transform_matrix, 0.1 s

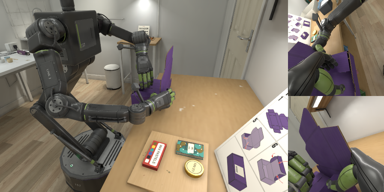R 525 -98 862, -18 95 -26, 93 25 26, 55, tips 18 12 124, 21 82 125, 4 82 126, -12 83 122, -28 85 109. L 415 -53 885, 0 18 -98, -39 91 17, 56, tips 15 -12 124, 21 -82 126, 4 -83 125, -12 -83 121, -28 -87 109. Base. Camera 636 -812 1241, -24 84 -48, 97 26 -1
right matrix: -0.316 0.931 -0.183 0.525 0.193 0.251 0.949 -0.098 0.929 0.264 -0.259 0.862; gripper: 0.055; thumb: 0.018 0.012 0.124; index: 0.021 0.082 0.125; middle: 0.004 0.082 0.126; ring: -0.012 0.083 0.122; little: -0.028 0.085 0.109
left matrix: -0.921 -0.389 0.001 0.415 -0.382 0.906 0.180 -0.053 -0.071 0.165 -0.984 0.885; gripper: 0.056; thumb: 0.015 -0.012 0.124; index: 0.021 -0.082 0.126; middle: 0.004 -0.083 0.125; ring: -0.012 -0.083 0.121; little: -0.028 -0.087 0.109
base: 0.000 0.000 0.000

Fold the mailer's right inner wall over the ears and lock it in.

right matrix: -0.322 0.929 -0.181 0.522 0.194 0.252 0.948 -0.099 0.927 0.270 -0.261 0.851; gripper: 0.061; thumb: 0.007 0.007 0.123
left matrix: -0.985 -0.148 0.091 0.415 -0.135 0.982 0.129 -0.085 -0.109 0.115 -0.987 0.888; gripper: 0.051; thumb: 0.015 -0.015 0.124; index: 0.021 -0.079 0.126; middle: 0.004 -0.079 0.125; ring: -0.012 -0.079 0.121; little: -0.028 -0.083 0.109
